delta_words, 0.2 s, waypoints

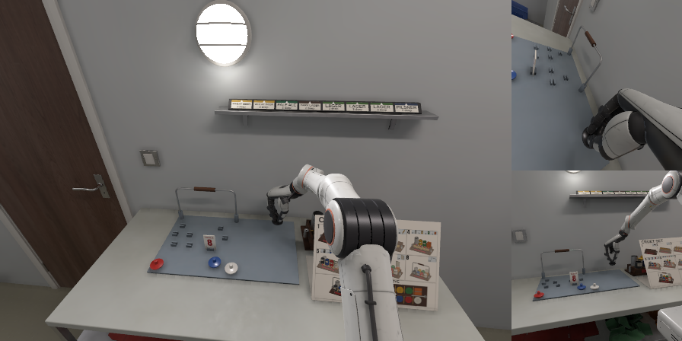R 99 671 761, 2 100 -1, -64 1 77, 3, tips 21 54 176, 33 74 177, 9 81 178, -15 61 79, -31 60 72. Base. Camera 785, 0 49 87, 100 0 0

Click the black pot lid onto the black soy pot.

R right 48 up 16 near 14 tipnear 1 ccw 8 close 3t500512496i499496498m500492496r500501500l501500500 B500500500
